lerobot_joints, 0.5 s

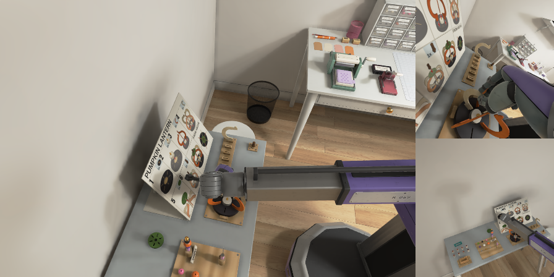R joints 6 83 237 -37 -99 114, 714 -196 124, -1 -7 -100, -50 -86 6, 0, tips 16 41 122, 23 59 122, 7 53 123, -8 30 65, -17 31 58. Torso joints 700. Base. Camera 803 346 1070, -5 -62 -78, -100 7 1
{"j1.pos": 6.4, "j2.pos": 83.3, "j3.pos": 237.0, "j4.pos": -37.5, "j5.pos": -98.9, "j6.pos": 113.6, "grip.pos": 0, "thumb_x.pos": 15.8, "thumb_y.pos": 40.9, "thumb_z.pos": 121.5, "index_x.pos": 23.4, "index_y.pos": 58.8, "index_z.pos": 122.0, "middle_x.pos": 6.8, "middle_y.pos": 53.0, "middle_z.pos": 123.1, "ring_x.pos": -7.8, "ring_y.pos": 29.6, "ring_z.pos": 64.9, "little_x.pos": -17.0, "little_y.pos": 30.7, "little_z.pos": 57.5, "t1.pos": 700.4, "forward.pos": 0.0, "left.pos": 0.0, "turn_left.pos": 0.0}

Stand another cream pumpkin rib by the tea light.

{"j1.pos": 6.4, "j2.pos": 82.6, "j3.pos": 238.4, "j4.pos": -37.4, "j5.pos": -98.3, "j6.pos": 114.0, "grip.pos": 0, "thumb_x.pos": 14.7, "thumb_y.pos": 45.6, "thumb_z.pos": 119.7, "index_x.pos": 23.1, "index_y.pos": 57.9, "index_z.pos": 121.6, "middle_x.pos": 6.3, "middle_y.pos": 48.8, "middle_z.pos": 121.2, "ring_x.pos": -8.0, "ring_y.pos": 29.2, "ring_z.pos": 62.8, "little_x.pos": -16.4, "little_y.pos": 30.8, "little_z.pos": 58.4, "t1.pos": 700.4, "forward.pos": 0.0, "left.pos": 0.0, "turn_left.pos": 0.0}
